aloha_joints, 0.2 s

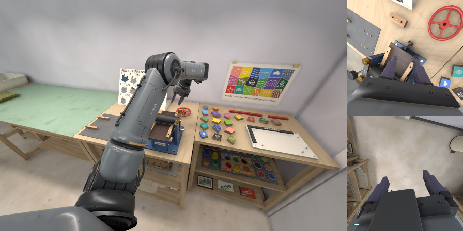R joints -18 139 35 110 -79 45 138, 420 -330 260, 0 0 -100, 0 -100 0, 94. L joints -31 139 -31 62 -73 55 -29, 268 770 205, -35 14 -93, 93 -5 -36, 44. Torso joints 556. Base. Head 83 36. Camera 171 87 601, 10 80 -59, 99 -12 0
[-0.535, 2.420, -0.541, 1.085, -1.280, 0.954, -0.505, 0.47, -0.314, 2.421, 0.613, 1.915, -1.373, 0.789, 2.402, 1.00, 0.556, 0.000, 0.000, 0.000, 1.449, 0.636]

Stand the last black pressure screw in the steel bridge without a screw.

[-0.634, 2.423, -0.581, 1.006, -1.254, 1.055, -0.384, 0.47, -0.315, 2.420, 0.613, 1.916, -1.372, 0.787, 2.403, 1.00, 0.557, 0.000, 0.000, 0.000, 1.448, 0.637]
